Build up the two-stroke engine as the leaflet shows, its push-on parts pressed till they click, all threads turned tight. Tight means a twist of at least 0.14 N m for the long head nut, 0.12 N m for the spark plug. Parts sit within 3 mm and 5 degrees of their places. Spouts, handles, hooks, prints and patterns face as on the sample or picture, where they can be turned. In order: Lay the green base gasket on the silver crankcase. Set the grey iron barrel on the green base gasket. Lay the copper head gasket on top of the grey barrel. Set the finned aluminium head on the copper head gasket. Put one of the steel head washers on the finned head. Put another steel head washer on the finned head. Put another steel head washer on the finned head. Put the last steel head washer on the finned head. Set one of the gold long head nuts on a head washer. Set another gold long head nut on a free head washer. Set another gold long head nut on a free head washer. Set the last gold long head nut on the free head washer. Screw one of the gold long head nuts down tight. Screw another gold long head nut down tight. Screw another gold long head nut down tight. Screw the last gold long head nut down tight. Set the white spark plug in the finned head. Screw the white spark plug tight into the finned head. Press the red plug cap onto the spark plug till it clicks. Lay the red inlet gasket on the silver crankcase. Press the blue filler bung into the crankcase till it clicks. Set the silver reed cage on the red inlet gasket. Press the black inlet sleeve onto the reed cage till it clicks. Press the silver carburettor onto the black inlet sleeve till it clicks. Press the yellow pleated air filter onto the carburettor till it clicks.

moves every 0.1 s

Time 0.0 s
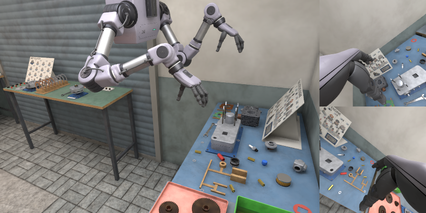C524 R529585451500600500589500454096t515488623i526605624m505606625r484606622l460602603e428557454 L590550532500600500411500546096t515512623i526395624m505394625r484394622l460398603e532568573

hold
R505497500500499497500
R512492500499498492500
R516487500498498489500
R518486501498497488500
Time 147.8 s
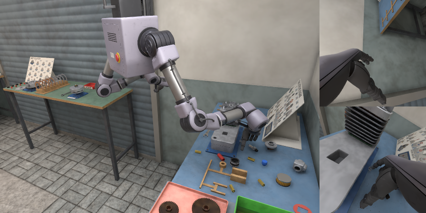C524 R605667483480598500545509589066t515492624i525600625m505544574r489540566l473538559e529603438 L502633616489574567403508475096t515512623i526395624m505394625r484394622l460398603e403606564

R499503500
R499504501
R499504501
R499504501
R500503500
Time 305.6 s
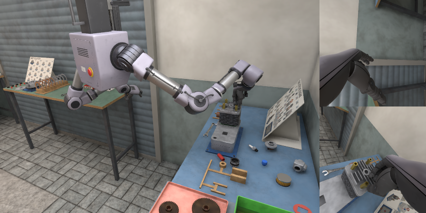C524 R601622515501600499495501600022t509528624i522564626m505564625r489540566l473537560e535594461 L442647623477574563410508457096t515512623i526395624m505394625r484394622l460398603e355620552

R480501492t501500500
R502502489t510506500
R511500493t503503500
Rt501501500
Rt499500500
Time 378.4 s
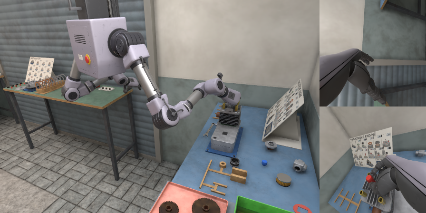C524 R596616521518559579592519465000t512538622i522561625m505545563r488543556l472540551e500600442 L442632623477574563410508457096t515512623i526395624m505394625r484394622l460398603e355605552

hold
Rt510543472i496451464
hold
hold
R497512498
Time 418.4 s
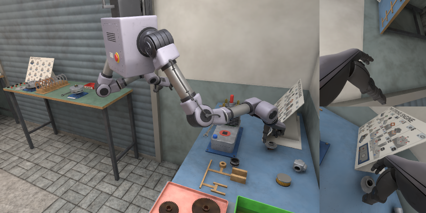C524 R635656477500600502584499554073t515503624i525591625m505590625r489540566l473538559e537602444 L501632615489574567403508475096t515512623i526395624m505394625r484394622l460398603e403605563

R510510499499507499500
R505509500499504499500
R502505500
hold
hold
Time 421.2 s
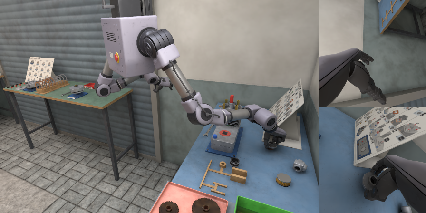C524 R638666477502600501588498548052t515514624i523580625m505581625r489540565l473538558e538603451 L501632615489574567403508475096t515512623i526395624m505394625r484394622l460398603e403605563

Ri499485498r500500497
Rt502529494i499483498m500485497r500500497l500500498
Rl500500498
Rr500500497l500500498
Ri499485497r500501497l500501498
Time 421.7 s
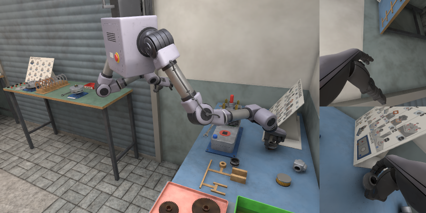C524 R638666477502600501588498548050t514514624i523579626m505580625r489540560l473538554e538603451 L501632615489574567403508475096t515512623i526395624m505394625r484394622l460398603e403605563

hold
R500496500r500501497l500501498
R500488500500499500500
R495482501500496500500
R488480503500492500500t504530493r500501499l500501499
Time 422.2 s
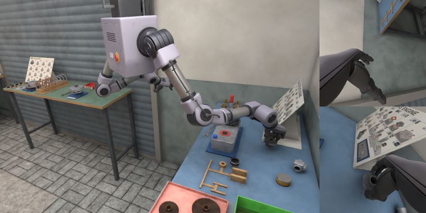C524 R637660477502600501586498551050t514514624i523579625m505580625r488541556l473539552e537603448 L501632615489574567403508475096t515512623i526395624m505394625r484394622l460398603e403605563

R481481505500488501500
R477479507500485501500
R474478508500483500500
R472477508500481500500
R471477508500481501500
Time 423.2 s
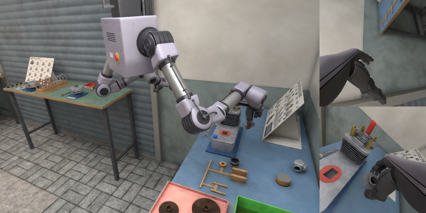C524 R607636485502600500537499593050t515514624i523579625m505580625r488542556l472540551e530595423 L501632615489574567403508475096t515512623i526395624m505394625r484394622l460398603e403605564

R472478508500481501500
R472481509500481501500
R472486508500481501500
R471492508500481501500
R472501508501482501500
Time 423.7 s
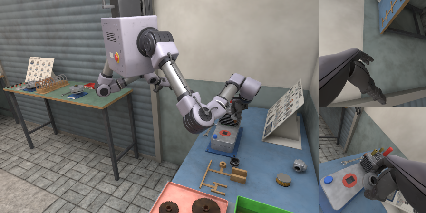C524 R592628489501600500502500600050t515514624i523579625m505580625r488542556l472540551e530590416 L501632615489574567403508475096t515512623i526395624m505394625r484394622l460398603e403605563

R474511508501482501500
R476519508500484501500
R479524507500486501500
R485525504500490501500
R494523501
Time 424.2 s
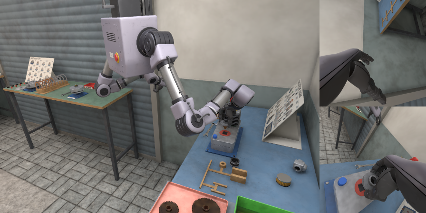C524 R581640493500600501478499597050t515514624i523579625m505580625r488542556l472540551e524598424 L501632615489574567403508475096t515512623i526395624m505394625r484394622l460398603e403605563

R499517500500499500500
hold
R500501500
hold
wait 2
R501501500
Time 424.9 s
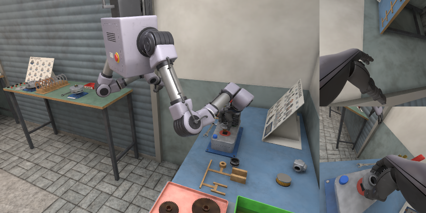C524 R581643493500600501477499597050t515514624i523579625m505580625r488542556l472540551e522600426 L501632615489574567403508475096t515512623i526395624m505394625r484394622l460398603e403605563

R501503500499501500500
R501504500499502499500
R500504500
R500504499
R501505499500501500500
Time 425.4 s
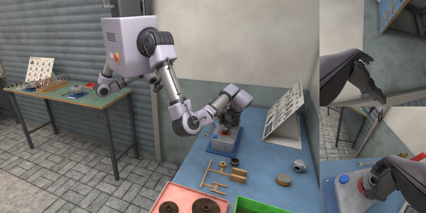C524 R581645492501600500479500598050t515514624i523579625m505580625r488542556l472540551e520601427 L501632615489574567403508475096t515512623i526395624m505394625r484394622l460398603e403605563

R501505500
R500505501
R500505501
R500505500
R500503499
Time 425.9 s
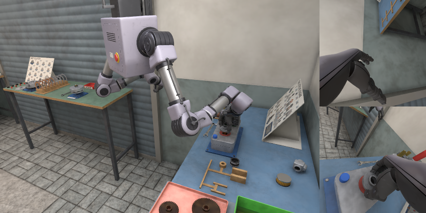C524 R581648493500600500480500598050t515514624i523579625m505580625r488542556l472540551e519602429 L501632615489574567403508475096t515512623i526395624m505394625r484394622l460398603e403605563

R500501500
R500500500
hold
hold
R500501500
R500502500
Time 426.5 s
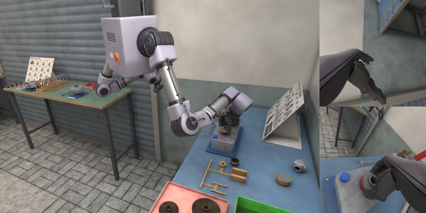C524 R581649492500600500480500598050t515514624i523579625m505580625r488542556l472540551e519603429 L501632615489574567403508475096t515512623i526395624m505394625r484394622l460398603e403605563

R500503500
R501504500
R501504500
R500504501
R500505500
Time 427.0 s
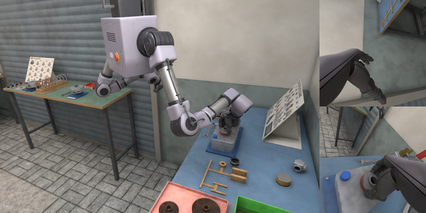C524 R581651492500600500480500598050t515514624i523579625m505580625r488542556l472540551e519603430 L501632615489574567403508475096t515512623i526395624m505394625r484394622l460398603e403605563

R500505500
R500505500
R500505500
R500504500
R500500500
hold
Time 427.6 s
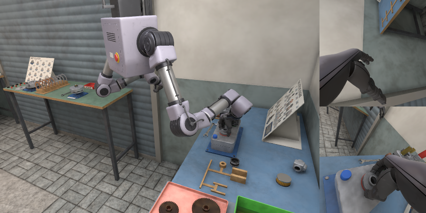C524 R581652493501600500480500598050t515514624i523579625m505580625r488542556l472540551e518604431 L501632615489574567403508475096t515512623i526395624m505394625r484394622l460398603e403605563

Rt502530494i499485498r500501500l500501499
hold
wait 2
Rt501517497i499492499m500492498
R500499500t500502500i500499500m500499500
Rt500499500i500501500m500501500
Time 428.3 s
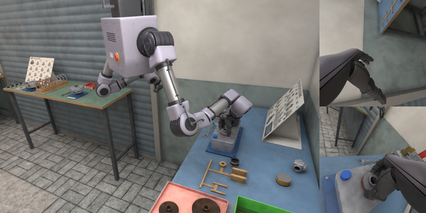C524 R581652493500600500480500598053t514513624i523580625m505581625r488543556l472541551e518604431 L501632615489574567403508475096t515512623i526395624m505394625r484394622l460398603e403605563

hold
Rt501500500i500501500m500501500
Ri500501500m500501500
Rt500496500i500504500m500504500
Rt500491500i501507500m500507500r500498504l500498504
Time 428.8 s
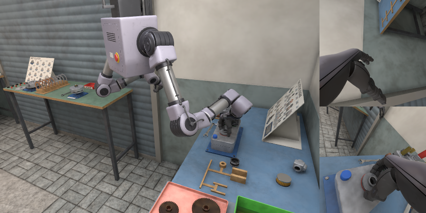C524 R581652493500600500480500598056t515511625i524582625m505583625r488543556l472541551e518604431 L501632615489574567403508475096t515512623i526395624m505394625r484394622l460398603e403605563

Rt500493500r500497506l500499504
Rt500497500i500503500m500503500r500497507l500499504
R500499499t500501500i500498500m500498500r500499507l500498506
R500489498500499500500t500505500i500496500m500495500
R500478495
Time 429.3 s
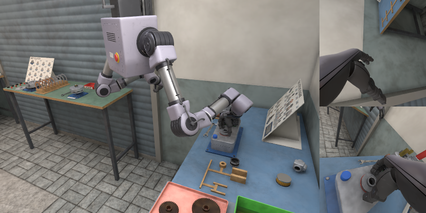C524 R581649492501600500479500598063t515507625i524585625m505585626r489540566l473537559e519603430 L501632615489574567403508475096t515512623i526395624m505394625r484394622l460398603e403605563

R500473484500496500500t500504500i500498500
R500476470500492501500t500505500i500497500m500497500
R501487456500489501500t500499500i500499500m500499500
R501499449501487501500t500500499
R500507448501486501500t500499500m500501500
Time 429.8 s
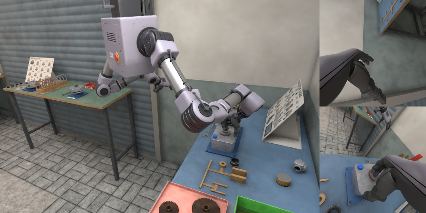C524 R582642472500600500462500592058t515510624i524583625m505583626r489540566l473537559e528583408 L501632615490574567403508476096t515512623i526395624m505394625r484394622l460398603e403605564

R501511447501486501500
R501517452500488500500
R500523459500490500500
R500529473500493500500
R500532485500496500500
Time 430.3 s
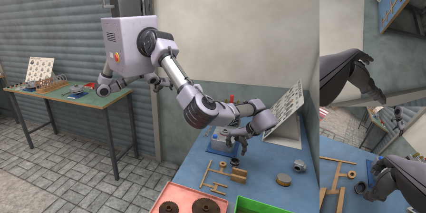C524 R582654451500600502446498584058t515510625i524583625m505583626r489540566l473537559e529576403 L501632615489574567403508475096t515512623i526395624m505394625r484394622l460398603e403605564

R500530495499498500500
R500526499
R500515500
hold
hold
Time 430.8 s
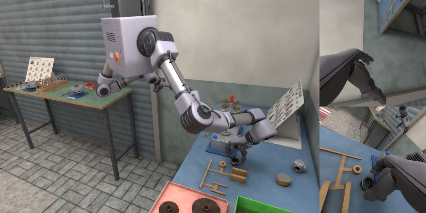C524 R582663450499600501445499583058t515510625i524583625m505583626r489540566l473537559e527585410 L501632615489574567403508475096t515512623i526395624m505394625r484394622l460398603e403605563

R500500500500500500500
hold
hold
R500507500501500498500
R499514501502500497500
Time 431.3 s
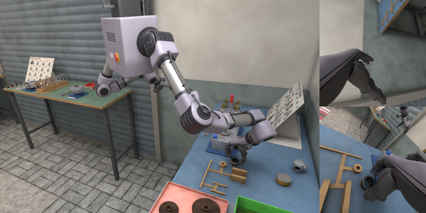C524 R582665450501600502445499583058t515510625i524583625m505583626r489540566l473537559e527586411 L501632615489574567403508475096t515512623i526395624m505394625r484394622l460398603e403605563

R498516501
R500512500
R501506500
hold
R500500500
hold
Rt500502500i500498500m500498500
Rt500505500i500495500m500495500
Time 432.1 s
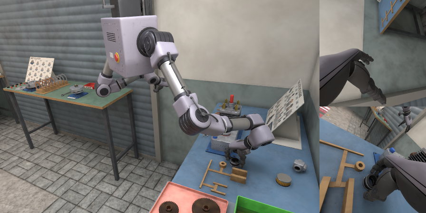C524 R582669450502600503445499583058t515510625i524583625m505583626r489540566l473537559e526589414 L501632615489574567403508475096t515512623i526395624m505394625r484394622l460398603e403605563

Rm500495500
Rt500504500i500495500m500495500
Rt500504500i500495500m500495500
Rt500504500i500495500m500494500
Rt500504500i500495500m500494500
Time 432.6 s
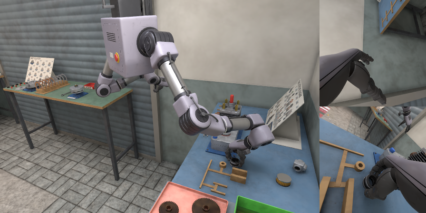C524 R582669450502600503445499583043t515517625i523574625m505575626r489540566l473537559e526589414 L501632615489574567403508475096t515512623i526395624m505394625r484394622l460398603e403605563

Rt500504500i500495500m500494500
Rt500505500i500495500m500494500
Rt500501500i500499500m500499500
Rt501510498i500496499m500496498r500500499l500500499
Rt502521495i499492498m500492496r500500497l500500498
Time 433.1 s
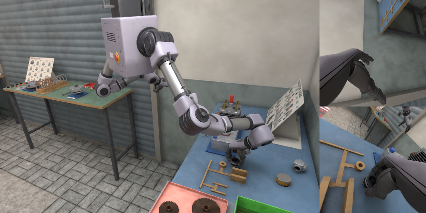C524 R582669450502600503445499583036t515520625i523571625m505570625r489540566l473537559e526589413 L501632615489574567403508475096t515512623i526395624m505394625r484394622l460398603e403605563

Rt502527492i499487496m500488495l500500497
Rt502525493i499487497r500500497
Rt502526493i499486497m500487496r500500497l500500498
Rl500500498
Rr500500497l500500498
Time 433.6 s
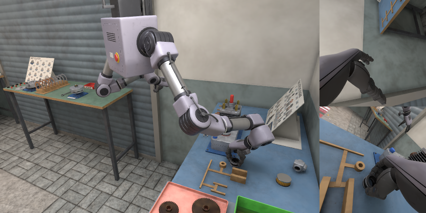C524 R582669450502600503445499583034t514521624i523570625m505569625r489540561l473537555e526589414 L501632615489574567403508475096t515512623i526395624m505394625r484394622l460398603e403605563

R500499500
R500493500i499486496r500501497l500501498
R500485500
R500478502
R500473506500501500500r500501498l500501498
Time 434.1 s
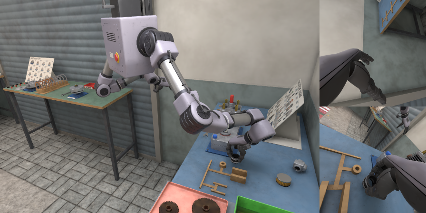C524 R582662451502600502445499583034t514521624i523570625m505569625r488541558l473538553e526585409 L501632615489574567403508475096t515512623i526395624m505394625r484394622l460398603e403605564

R500468514500503500500
R500465522500504501500
R500464528501505501500
R500465532501506501500t503526493r500501499l500501499
R500472538500507501500
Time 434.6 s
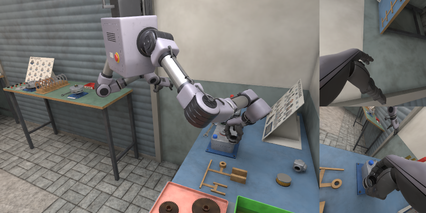C524 R582643465501600502453499588034t514521624i523570625m505569625r488543556l472540551e530574402 L501632615489574567403508475096t515512623i526395624m505394625r484394622l460398603e403605563

R500481544500508501500
R499489546500508501500
R499493544500508501500
R500497538500507501500
R500500533500506501500
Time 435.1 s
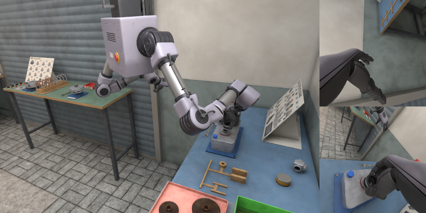C524 R581638487500600502466498594034t514521624i523570625m505569625r488543555l472540550e527592417 L501632615489574567403508475096t515512623i526395624m505394625r484394622l460398603e403605563

R500506523500504500500
R499510514500502500500
R500508507500501500500
R500503502
hold
